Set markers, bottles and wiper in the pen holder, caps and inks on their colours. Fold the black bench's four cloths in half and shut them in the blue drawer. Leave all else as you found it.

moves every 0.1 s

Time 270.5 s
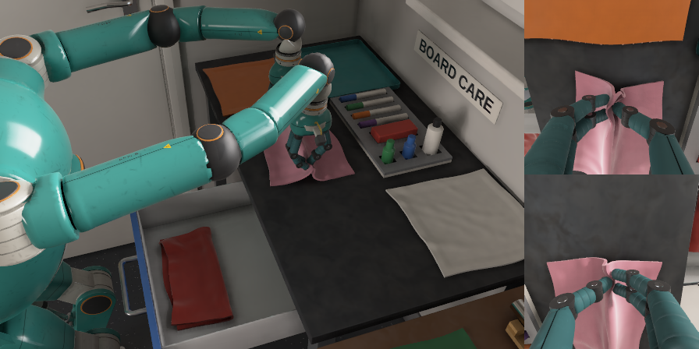C543 R527689467499600500403499475000t500492643i512508645m488508645e480636410 L514689515500600500597500526003t500510643i512490645m488490645e441639528

R499483499500499500500 L497482498
R499481499t500517491 L497481498
R499480499500499500500 L497481498500499500500
R499480498 L497481498
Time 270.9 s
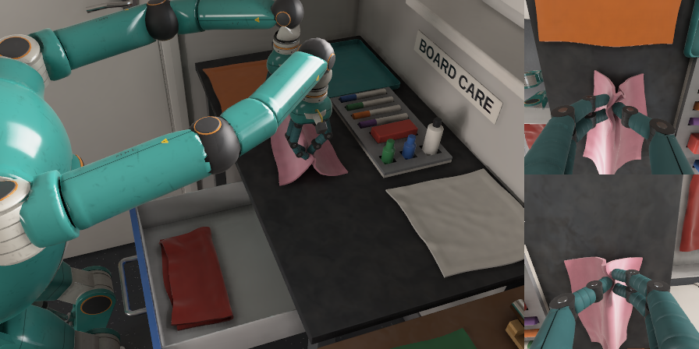C543 R526681467499600500404499474000t500492643i512508645m488508645e479632409 L513681514500600500596500527003t500510643i512490645m488490645e440635528

R499480498500499500500 L497481498
R499481499 L497480498500499501500
R498481499500499500500 L497480498
R498481499 L497481498500499500500
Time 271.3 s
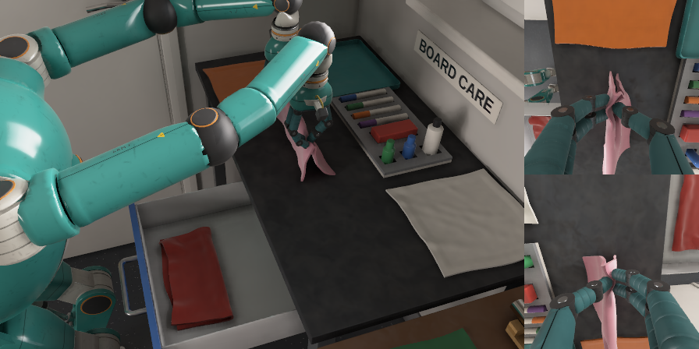C543 R525672466500600500404500472000t500492643i512508645m488508645e479627409 L511672514500600500596500528003t500510643i512490645m488490645e440630528

R499483498499499500500 L497482499
R499485499 L497485499500499500500
R499489500500499500500 L498489499
R500492500 L499493499
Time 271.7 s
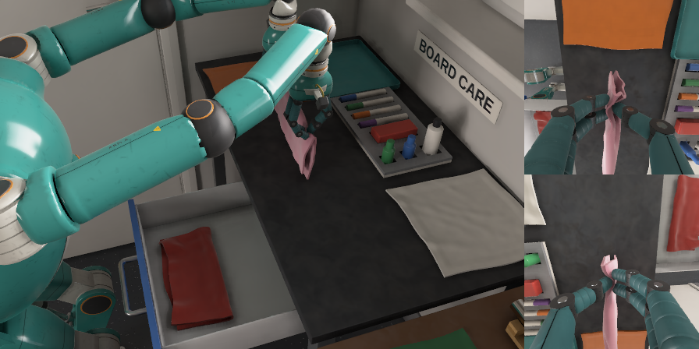C543 R525666466500600500404499471000t500492643i512508645m488508645e478624410 L510666513500600500596500529003t500510643i512490645m488490645e440627528

L500497500
hold
L500500500
hold
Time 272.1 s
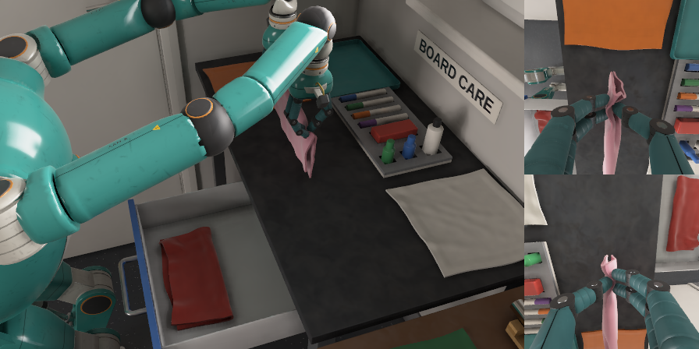C543 R525666466500600500404499471000t500492643i512508645m488508645e478623411 L510666513500600500596500529003t500510643i512490645m488490645e440626528

hold
hold
hold
hold
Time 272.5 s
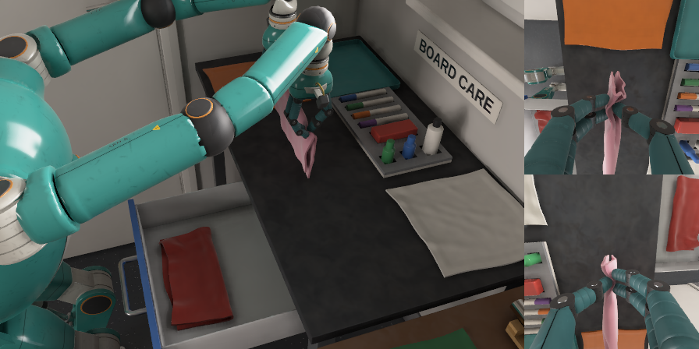C543 R525666466500600500404499471000t500492643i512508645m488508645e478623411 L510666513500600500596500529003t500510643i512490645m488490645e440626528

hold
hold
hold
hold
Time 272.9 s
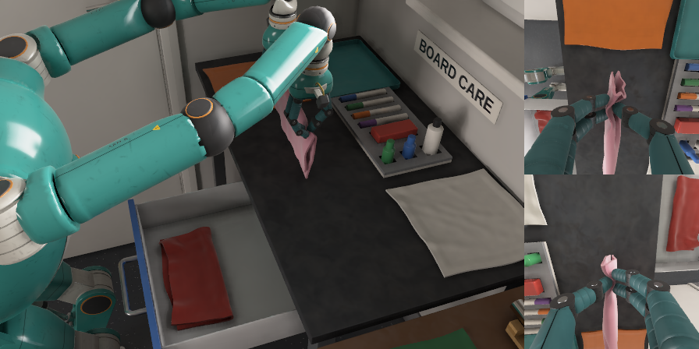C543 R525666466500600500404499471000t500492643i512508645m488508645e478623411 L510666513500600500596500529003t500510643i512490645m488490645e440626528

hold
hold
hold
hold
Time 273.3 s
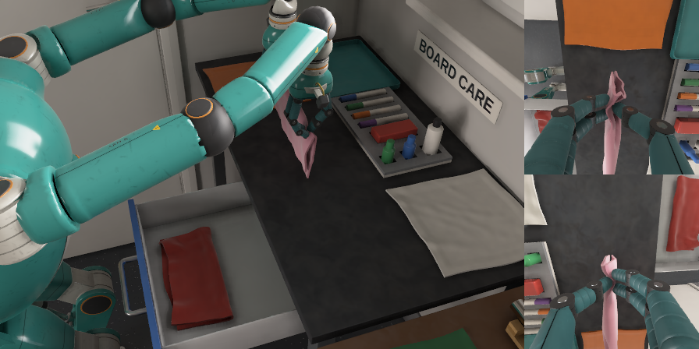C543 R525666466500600500404499471000t500492643i512508645m488508645e478623411 L510666513500600500596500529003t500510643i512490645m488490645e440626528

hold
hold
hold
hold
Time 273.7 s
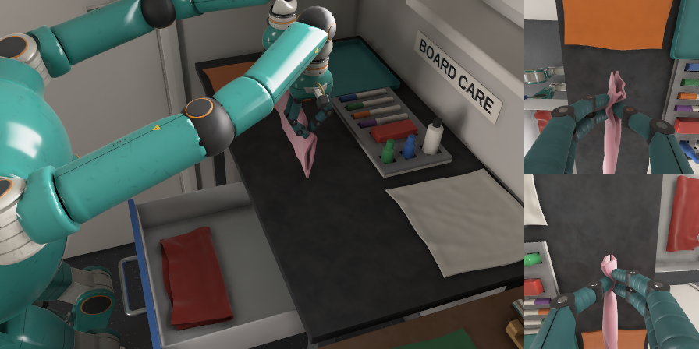C543 R525666466500600500404499471000t500492643i512508645m488508645e478623411 L510666513500600500596500529003t500510643i512490645m488490645e440626528

hold
hold
hold
hold
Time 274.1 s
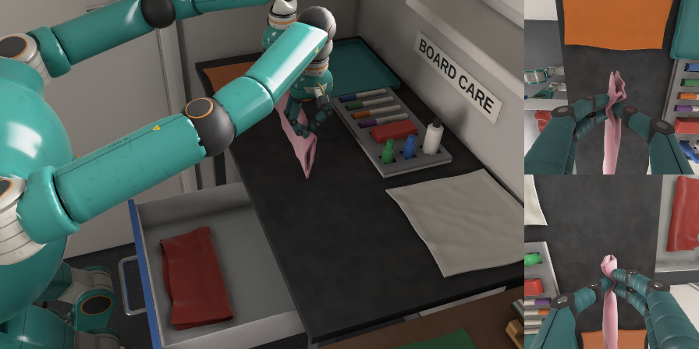C543 R525666466500600500404499471000t500492643i512508645m488508645e478623411 L510666513500600500596500529003t500510643i512490645m488490645e440626528

hold
hold
hold
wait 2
R493498495 L493498496500499500500
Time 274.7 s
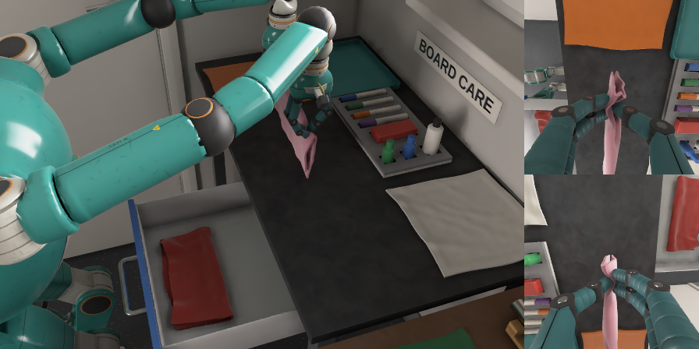C543 R525666466500600500404499471000t500492643i512508645m488508645e478623411 L510666513500600500596500529003t500510643i512490645m488490645e440626528

R486495490e510493472 L485496491500499501500e492495512
R480493485500499501500 L479494486e490492514
R476493483500499502500 L476493482499499502500e489490514
R476494481499499502500 L474494481
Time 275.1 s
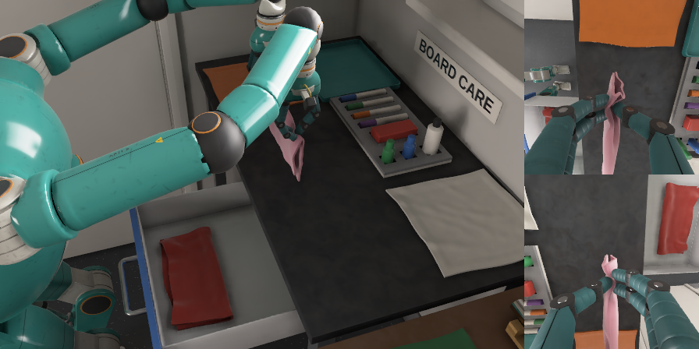C543 R517664460499600499405499470000t500492643i512508645m488508645e482621396 L502664507499600500595501530003t500510643i512490645m488490645e435624533

R476494480499499502500 L475494479499499502500
R476496476499499503500 L475497477499499503500m500515494e495494504
R477496472499500503500 L476496473499500503500e496488501
R478497469499500503500 L477498470499500503500e497485498
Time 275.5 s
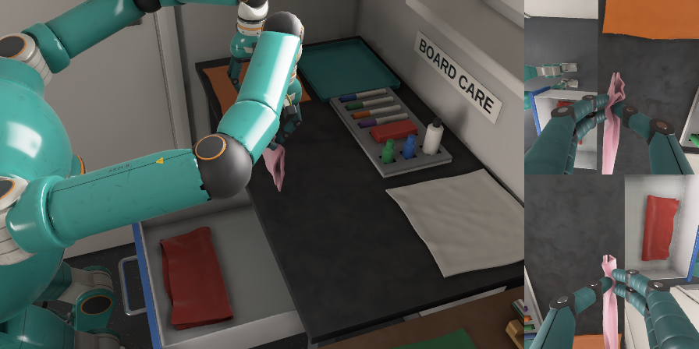C543 R506662449496600498405495469000t500492643i512508645m488508645e485620382 L491662496496600499595504531003t500510643i512490645m488491645e432620536

R479498468500500503500 L479499469499500503500i500515493
R480501468499500503500 L479500469499500503500
R481501467499500503500 L480501467499500503500
R480500467499500503500e495497467 L480500467499500503500
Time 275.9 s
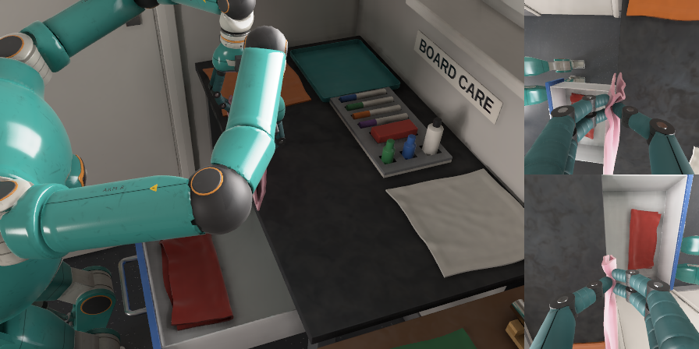C543 R497662435492600497405492469000t500492643i512508645m488508645e485621366 L482662482492600498595508531003t500510643i512490645m488491645e433617534

R480500467499500503500 L480500468499500503500
R480500468499500503500 L480501469499500503500
R480502469499500503500 L479503469499500503500
R480504471499500503500 L479505471499500503500
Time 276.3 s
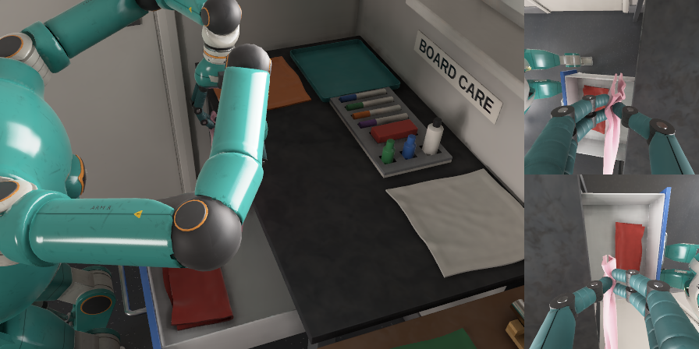C543 R488662421489599496406488469000t500493643i512508645m488508645e482621351 L473662467488599497594512531003t500510643i512490645m488491645e436617529

R480506473499500503500 L480507474499500503500
R480508476498500504500 L480509477499500503500
R481510479 L481512479499499503500
R481512480499500503500 L481514481499500503500
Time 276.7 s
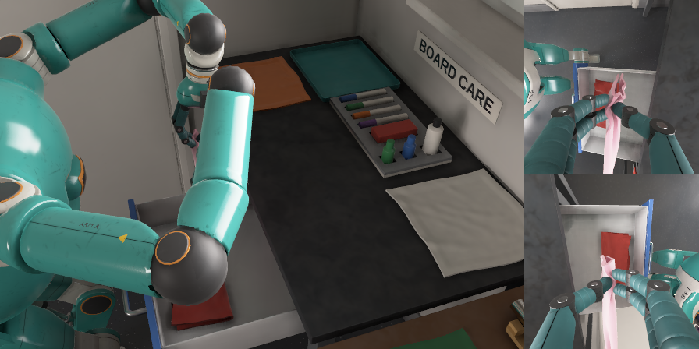C543 R479666410485599495406484470000t500493643i512508645m488508645e478622340 L464667456484599496594516531003t500509643i512490645m488490645e439618525

R481512481499500503500e489500479 L481514482499500503500
R481512481499500503500 L481514482
R481512481499500503500 L481514482499500502500t500483491
R481513481499500503500 L480515482499500503500
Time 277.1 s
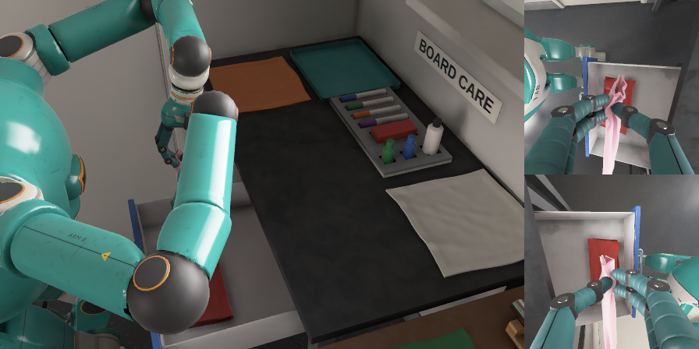C543 R471671401481598494407480470000t500493643i512508645m488508645e473623332 L456673448481598494593520530003t500509643i512490645m488490645e442621522

R482513482499500503500 L481515483499500503500
R484514484499500503500 L484516485499500503500
R486516487 L486518487499500503500
R489515491500500502500 L489518491
